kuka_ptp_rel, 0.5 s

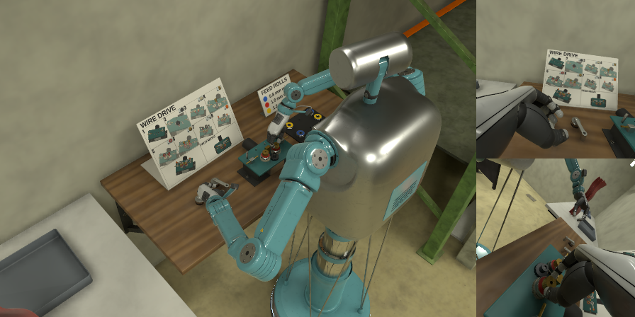R joints 66 30 -93 91 90 -45 -41, 401 -42 117, 0 -2 -100, -4 100 -2, 8, tips 14 30 124, 16 64 125, 6 43 70. L joints -40 59 7 118 58 -13 52, 350 315 157, 26 -70 -67, -94 -34 0, 22, tips 15 -29 125, 24 -66 126, 6 -65 126. Torso joints 468. Base. Camera -483 970 1461, 50 -46 -73, -67 -74 0

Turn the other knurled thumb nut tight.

R: PTP_REL {A1 -12.38, A2 2.22, A3 8.63, A4 16.28, A5 -54.20, A6 -12.08, A7 73.23}
R: GRIP(0.0)
R: SET_middle({middle_x 0.0, middle_y 0.1, middle_z -3.4})
L: PTP_REL {A1 -0.28, A2 0.11, A3 0.28, A4 0.13, A5 0.10, A6 0.06, A7 0.04}
L: GRIP(22.2)
SET_torso({t1 -0.9})
